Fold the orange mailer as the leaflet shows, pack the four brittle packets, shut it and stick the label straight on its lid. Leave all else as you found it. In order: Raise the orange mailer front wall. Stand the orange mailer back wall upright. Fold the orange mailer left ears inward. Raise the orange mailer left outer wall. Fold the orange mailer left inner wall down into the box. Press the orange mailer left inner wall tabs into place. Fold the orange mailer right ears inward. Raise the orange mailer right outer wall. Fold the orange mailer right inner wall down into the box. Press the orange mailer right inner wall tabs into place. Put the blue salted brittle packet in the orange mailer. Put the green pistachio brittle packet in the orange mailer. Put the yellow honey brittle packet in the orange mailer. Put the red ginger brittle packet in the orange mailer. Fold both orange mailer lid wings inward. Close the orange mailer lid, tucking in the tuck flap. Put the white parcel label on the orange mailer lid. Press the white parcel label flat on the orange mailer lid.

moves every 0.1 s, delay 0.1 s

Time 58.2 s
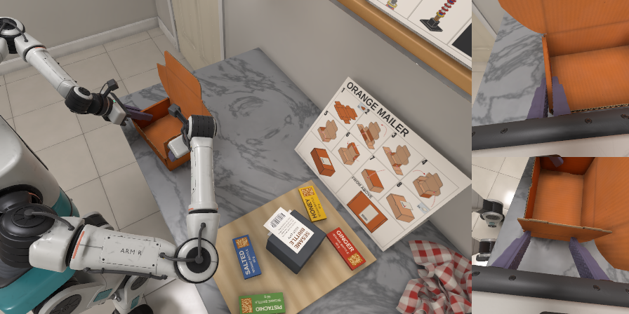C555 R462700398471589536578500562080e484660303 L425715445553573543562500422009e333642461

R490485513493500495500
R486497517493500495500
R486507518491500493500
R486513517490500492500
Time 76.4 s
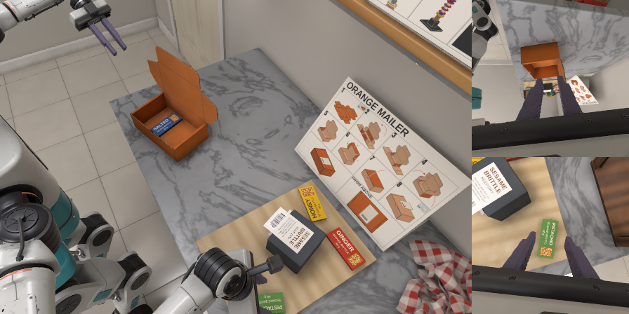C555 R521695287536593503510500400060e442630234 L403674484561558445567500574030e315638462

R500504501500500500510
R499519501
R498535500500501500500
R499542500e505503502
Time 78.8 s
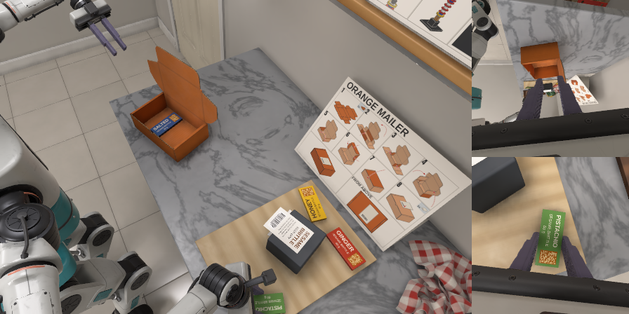C555 R520718288535594503509499400047e445630235 L403674484561558445567500574030e315638462

R498438503500499500500e490501495
R497443510500498500500e498501499
R492462530500495500500e512503506
R487481551500492500500e526505514
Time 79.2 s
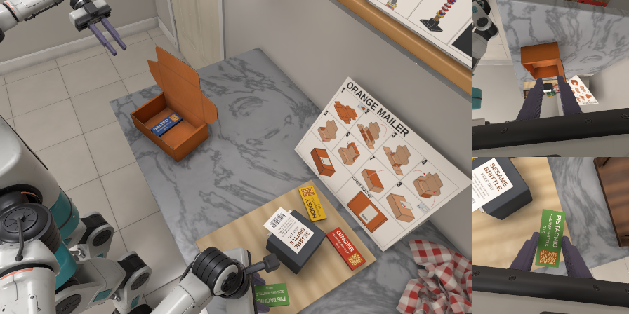C555 R519693291536593504511500401047e445631234 L403674484561558445567500574030e315638462

R484493562500490500500e534506520
R483499565500489501500e538510524
R483500564501489500500
R483500564501489500500
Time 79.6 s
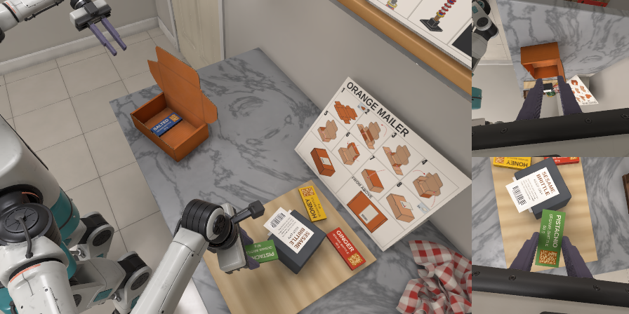C555 R512691318535593509526499404047e461635245 L403673484561558445567500574030e315638462

R483500564500489500500
R483500564500490500500
R483500564501490500500
R483500564501489500500e528512552
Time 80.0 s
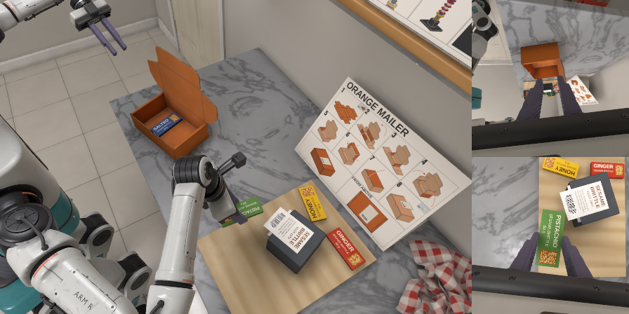C555 R505691343533593513539499408047e474640260 L403674484561558445567500574030e315638462

R483500564501489500500e524507557
R482500564500489500500e519507558
R482499563500489500500e513508560
R480500562501490500500e507506558
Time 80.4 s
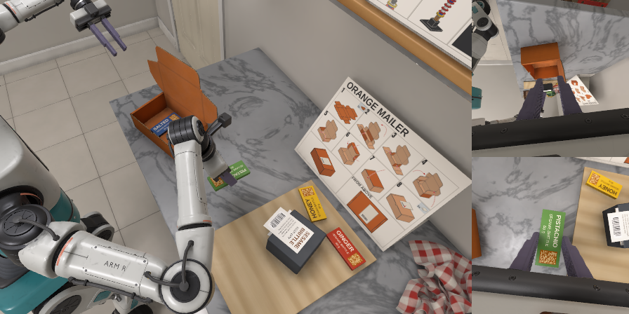C555 R497691375530594519556499417047e486645293 L403673484561558445567500574030e315638462

R472504557501491500500e503503553
R463506552501492500500e499503550
R457506548501494499500
R453507544501495500500
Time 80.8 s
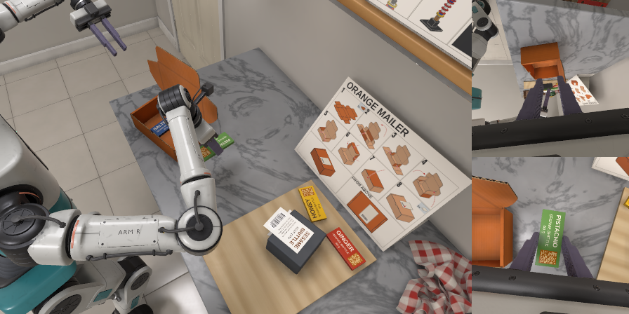C555 R483692399527594523566499425047e486646317 L403674484561558445567500574030e315638462

R451509543501495500500
R451508543501494500500
R451508543501494500500
R455507539501495500500
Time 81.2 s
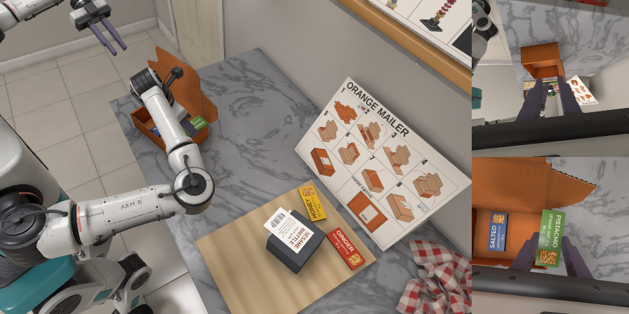C555 R461696418525593525572499430047e478648339 L403674484561558445567500574030e315638462

R472504524
R491501508
hold
R501500499500499501500
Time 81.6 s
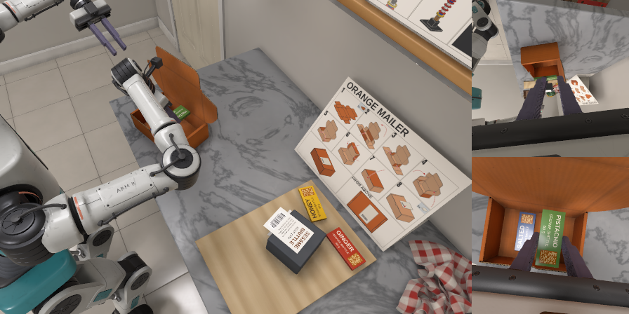C555 R451698427525593526574500433047e473649346 L403674484561558445567500574030e315638462

hold
R500500500500500500500
R501503500
R502519502
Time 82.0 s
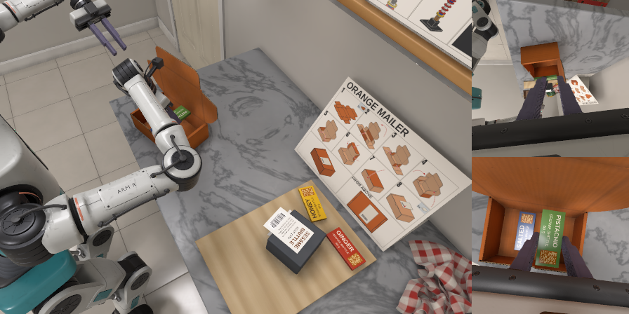C555 R451698427524593527574500433047e474649346 L403674484561558445567500574030e315638462

R504536504
R504542504
R503539503
R502531502
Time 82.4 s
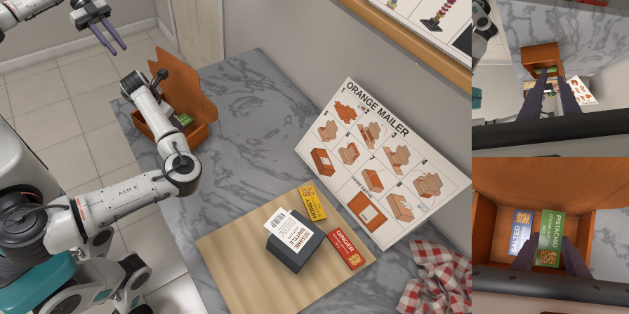C555 R453711428524594526574500433047e473655345 L403674484561558445567500574030e315638462

R501523501
R500512501
hold
hold
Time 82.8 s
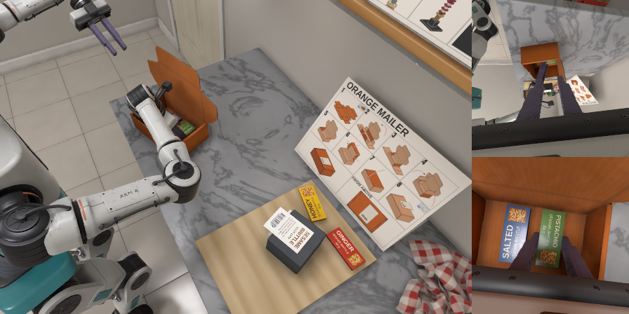C555 R453721429524593526574500433047e472660344 L403674484561558445567500574030e315638462

R500501500500500500514
R500501500500500500513
hold
hold
hold
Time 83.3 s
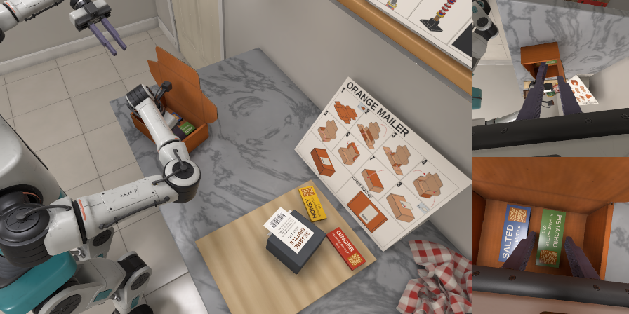C555 R453721429524593526574500433060e472660345 L403674484561558445567500574030e315638462

hold
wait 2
R499478499
R498456497
R497448497
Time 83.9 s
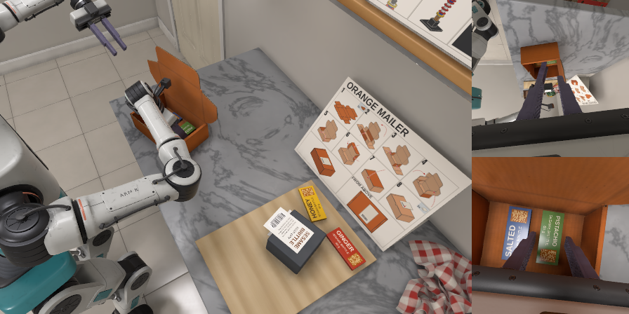C555 R453712428524593527574500433060e473656345 L403674484561558445567500574030e315638462

R497454497
R498472498
hold
R500500500
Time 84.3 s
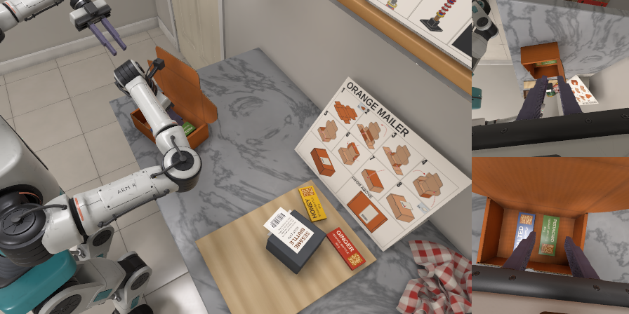C555 R452699427524593526574500433060e473649346 L403674484561558445567500574030e315638462

hold
R503500497500501500540
R520497481500504500540
R539494464500507500540
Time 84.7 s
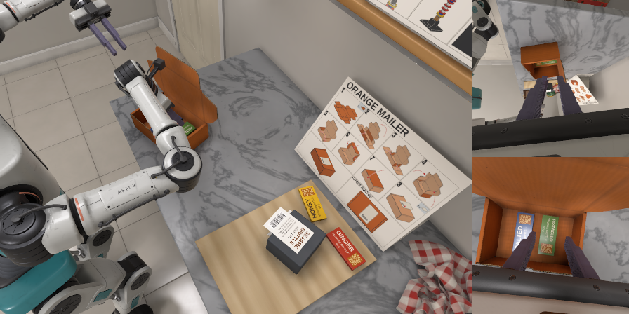C555 R453699426524593526573500432060e474649346 L402674484561558445567500574030e315638462

R545493457500507500540
R543493458500507500540
R542493461500508500529
R543494462499508500500
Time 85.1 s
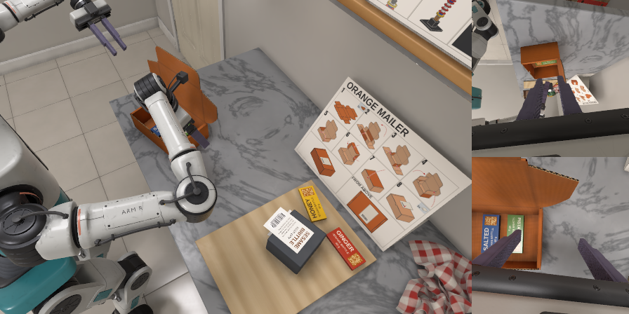C555 R475695406528593524564500423128e484649322 L403674484561558445567500574030e315638462

R548496464499508500500
R554498467499508500500
R556499471499508500500e503493468
R554499474500508500500
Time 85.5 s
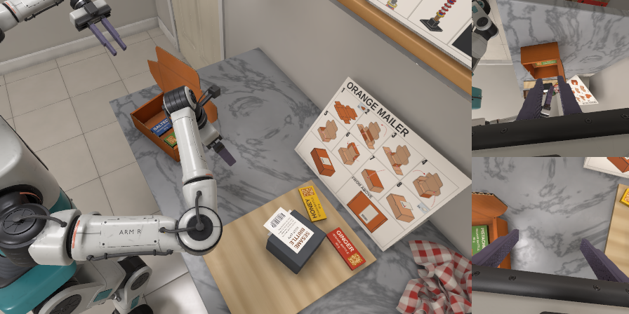C555 R495694393530593520556500417128e486648309 L403674484561558445567500574030e315638462

R552499475500508500500
R552499475500508499500
R555499474500509499500
R558499472500509499500
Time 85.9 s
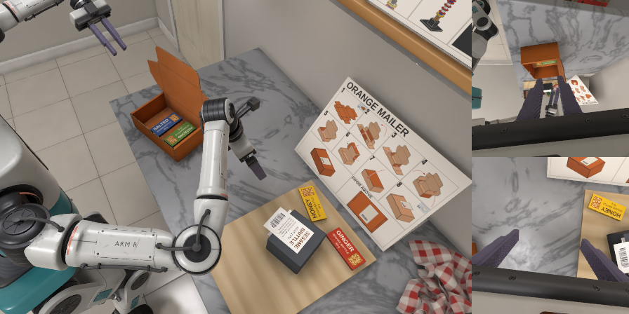C555 R518693381532593516545500411128e487646298 L403674484561558445567500574030e315638462

R556499473500508499500
R553498475500508499500
R552498476500508499500
R552500476500508499500
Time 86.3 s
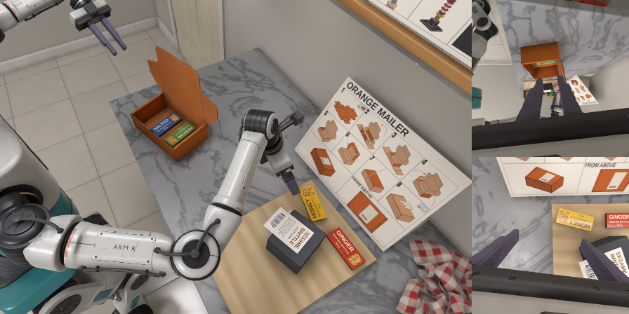C555 R546693368533594511532500405128e487644297 L403674484561558445567500574030e315638462

R549505477500507499500
R542509480500506499500
R525507489500504499500
hold
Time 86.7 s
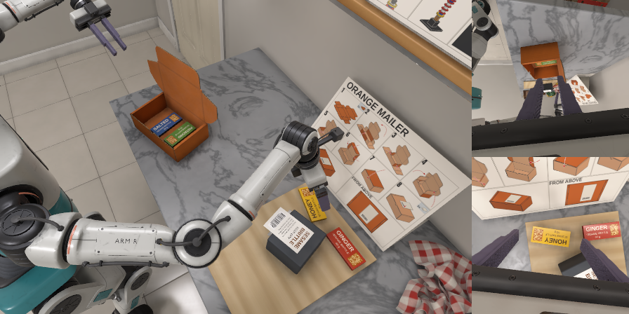C555 R563696360534594509523500403128e487644302 L403674484561558445567500574030e315638462

R500499501
hold
R500504500
R500519500
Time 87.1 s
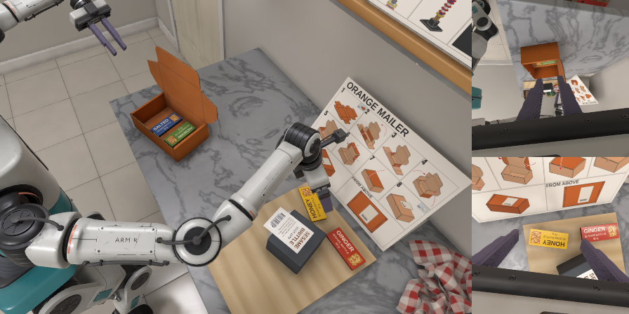C555 R563696360535593508523500403128e487644302 L403674484561558445567500574030e315638462

R499536499500499500500
R499543499
R500541500
R500532501
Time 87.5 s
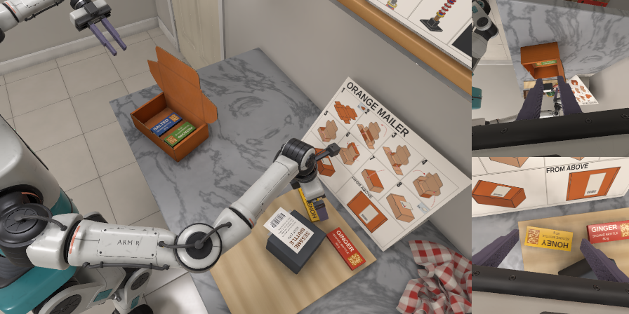C555 R563713359534593509524500403128e486651301 L403674484561558445567500574030e315638462

R500523500
R499512500
R499504500
R500500500
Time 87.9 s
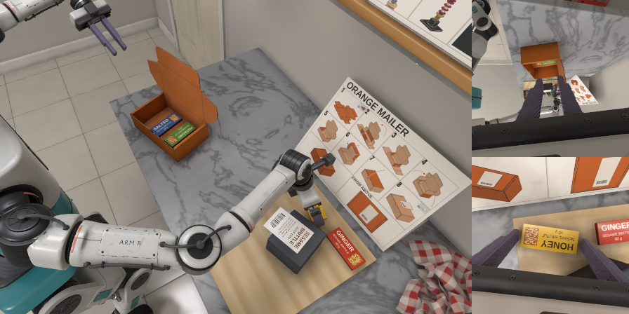C555 R563720359535593509524500403128e486653301 L403674484561558445567500574030e315638462

hold
R500500500500500500481
hold
R500500500
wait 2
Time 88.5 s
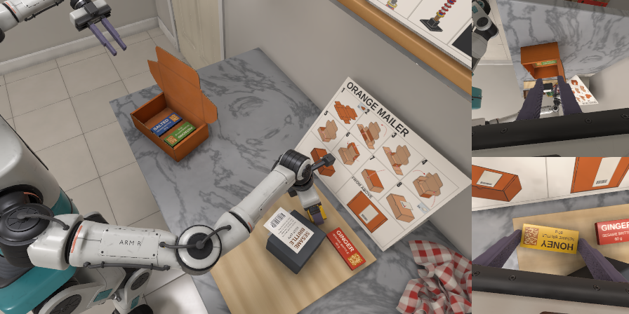C555 R563720359535593509524500403114e486653301 L403674484561558445567500574030e315638462

hold
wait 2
R500474500500500500490
R500448501
R497437502
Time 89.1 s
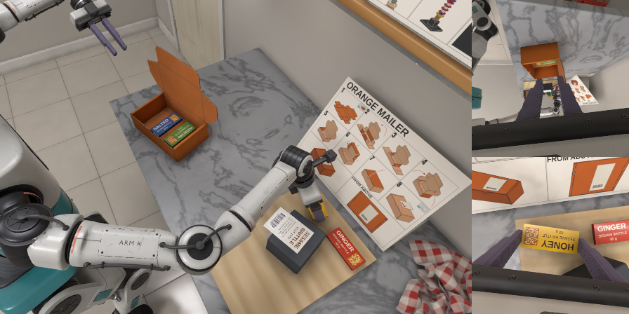C555 R563708360535593509524500403114e486649300 L403674484561558445567500574030e315638462

R490443504500498500500
R472462512500495500500e500486488
R453482521500491500500e499495483
R446494524499490500500e499499487
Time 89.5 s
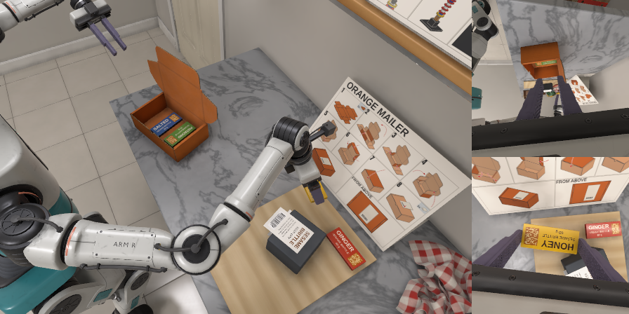C555 R551691365535593512532500405114e487643296 L403673484561558445567500574030e315638462

R445500525499490501500
R443501527500489502500
R440502527500488502500
R439501527500488501500
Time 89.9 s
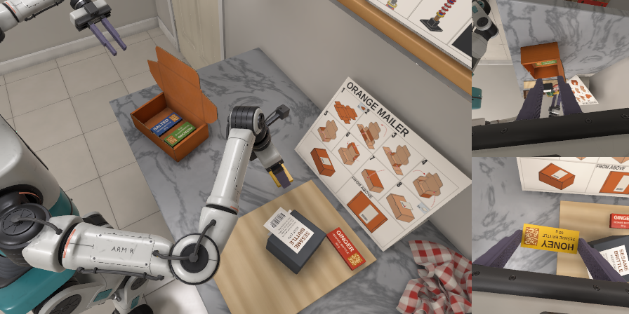C555 R526690376533593516547499412114e486644294 L403674484561558445567500574030e315638462

R439502528500488501500
R438502529500488501500
R439502528500489501500
R444502529500491501500
